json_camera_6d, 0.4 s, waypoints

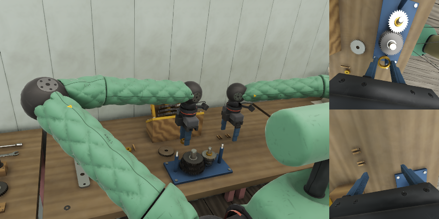R 304 111 1277, -5 88 47, 33 46 -83, 91. L 81 122 1097, -7 88 47, 34 46 -82, 34. Base. Camera 768, 6 -88 -47
{"right": {"position": [0.304, 0.111, 1.277], "rotation": [0.941, -0.110, 0.319, 0.333, 0.456, -0.826], "gripper": 0.091}, "left": {"position": [0.081, 0.122, 1.097], "rotation": [0.939, -0.104, 0.328, 0.338, 0.460, -0.821], "gripper": 0.034}, "base": [0.000, 0.000, 0.000]}

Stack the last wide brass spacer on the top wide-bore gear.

{"right": {"position": [0.304, 0.111, 1.277], "rotation": [0.941, -0.111, 0.318, 0.333, 0.456, -0.826], "gripper": 0.091}, "left": {"position": [0.124, 0.137, 1.101], "rotation": [0.939, -0.109, 0.325, 0.338, 0.458, -0.822], "gripper": 0.024}, "base": [0.000, 0.000, 0.000]}
